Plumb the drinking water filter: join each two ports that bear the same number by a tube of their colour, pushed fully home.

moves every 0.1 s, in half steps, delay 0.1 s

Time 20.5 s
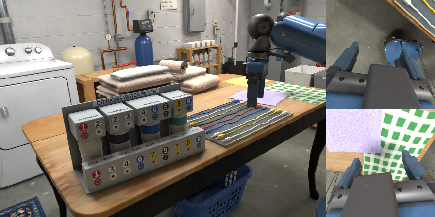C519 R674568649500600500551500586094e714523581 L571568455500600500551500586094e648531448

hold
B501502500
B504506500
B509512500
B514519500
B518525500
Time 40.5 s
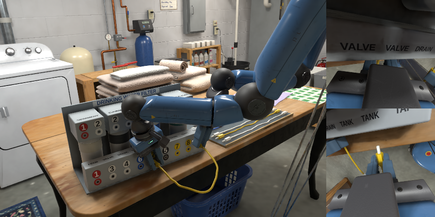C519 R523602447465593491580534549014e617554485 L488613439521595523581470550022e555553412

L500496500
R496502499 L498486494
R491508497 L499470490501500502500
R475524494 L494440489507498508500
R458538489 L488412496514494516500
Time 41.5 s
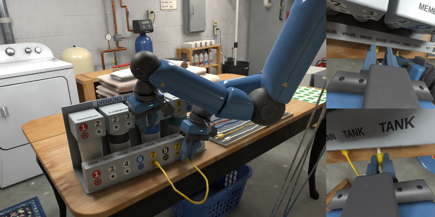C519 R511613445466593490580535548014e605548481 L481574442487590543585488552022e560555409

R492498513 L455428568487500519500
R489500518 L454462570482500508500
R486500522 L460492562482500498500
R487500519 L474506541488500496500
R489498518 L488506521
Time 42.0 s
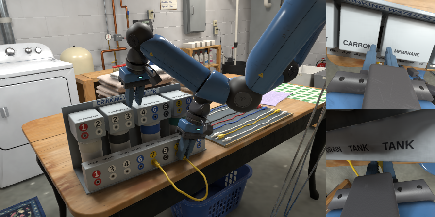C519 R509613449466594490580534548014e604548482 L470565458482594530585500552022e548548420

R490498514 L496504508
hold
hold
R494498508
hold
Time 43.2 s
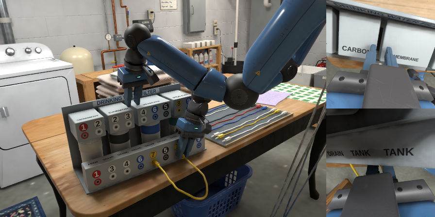C519 R508613450466594489580534549014e603548483 L470565459481593530585500552022e548548420

R486496522 L504520499
R484496527504502505500 L502516499
R480496530
R480496530506504504500 L502516499497500497500
hold
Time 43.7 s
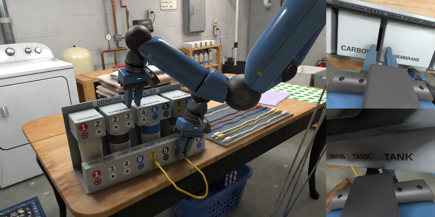C519 R508613451466593489580535549014e602547483 L470566459481593531585500552022e548549420

hold
R483496525
hold
R487496519
R492496509503502503500
R499496503503500501500
R503498497500500500500
R503498495
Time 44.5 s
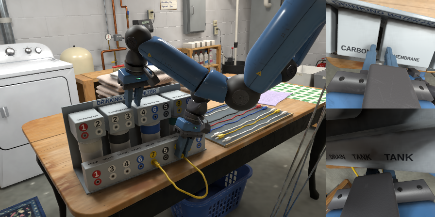C519 R508613451466593490580535549014e603548483 L470566459481593530585500552022e548549420

hold
hold
R500498500500500500510 L501500502
R497498505499500498508 L501488502
L501484502
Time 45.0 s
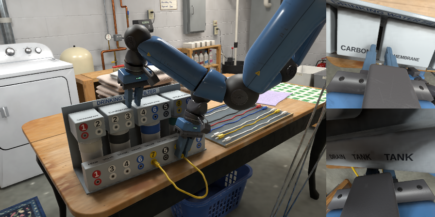C519 R508613451466593490580535549015e603548483 L470566459482594530585500552022e548548420

R501498502500500500500
hold
R502498499
R506486498
R509470497 L500498500503500503500
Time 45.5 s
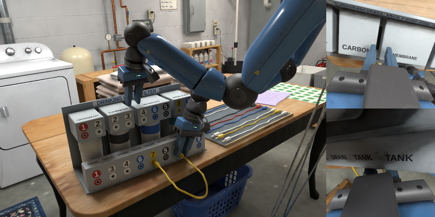C519 R508612451466594489580535549022e603548483 L470564459482594530585500552022e547548420

R515444501503502501500 L501496502511500507500
R520422508506504504500 L503492503516498509500
R523404524511508507500 L505488503518494511500
R527394542516512509500 L506486506518490511500
R533392561519518513500 L508486510515486506500
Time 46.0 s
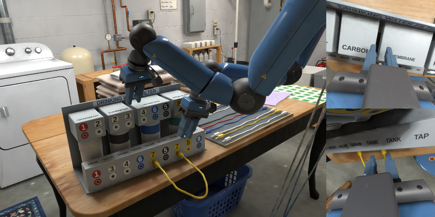C519 R512592455462592496581535547022e608551484 L471563460474588540584499555022e552551418

R536396575522522514500 L511486513508484499500
R538402582522524514500 L515486520507480496500
R539408586518526511500 L520484527506476494500
R541428590511526507500 L527482537506470492500
R543454595504526501500 L532478546506466492500
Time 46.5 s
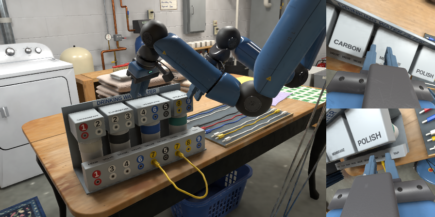C519 R524564478453586522586538534022e616555488 L476558466467585541569492572022e557553419

R545492601497526497500 L533478548508464491500
R545528603492526494500 L532480546510462492500
R543560597487524487500 L529486543508460493500
R541578590484520484500 L525490538509460495500
R541588585481520481500 L523494532509462497500
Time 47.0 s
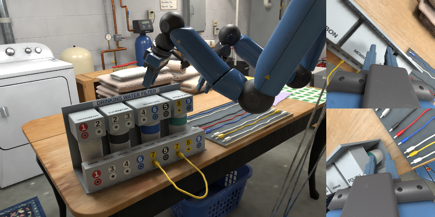C519 R536573505466591523594532511022e626558497 L484553479459585534537482591022e561553425

R543592583478520480500 L522498528508462497500
R541592583479522482500 L520500529506460498500
R540588581484524482500 L520502529506460498500
R534576569491524486500 L517500526503464497500
R527560554495520491500 L515500520499470498500
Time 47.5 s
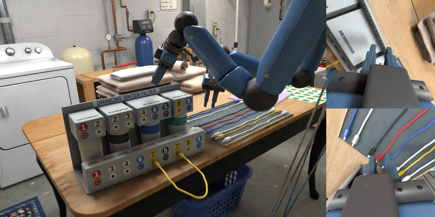C519 R546596525484598512598517488022e630559502 L489553486451584523505476597022e565554429

R518538536499514496500 L510500511499480498500
R511522521501508497500 L506502506499490498500
L503500503499496498500
R501500502
hold
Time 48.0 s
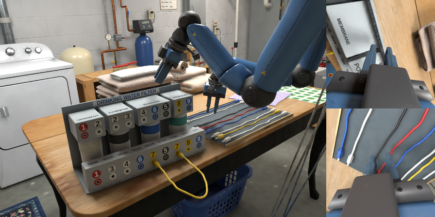C519 R549604532489599512597514479022e632559503 L491554488450585516492477597022e565552434

hold
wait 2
R501498497 L501498496
hold
hold
R499500498
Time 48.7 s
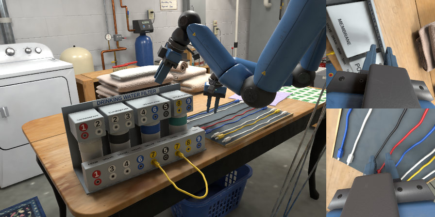C519 R549603532489599512597514479022e632559503 L491553488450585516492477597022e565552433

hold
B500499499
B504498489
B510496472
B517494455
B520493447
B519493449
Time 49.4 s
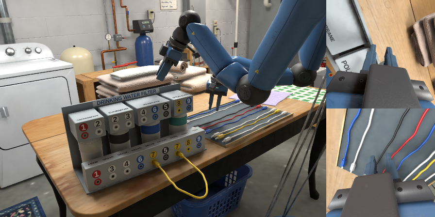C519 R554603541490599513595514472022e634559506 L493553501451585520499477597022e562552442

B515494459
B509497476
hold
hold
L500498493
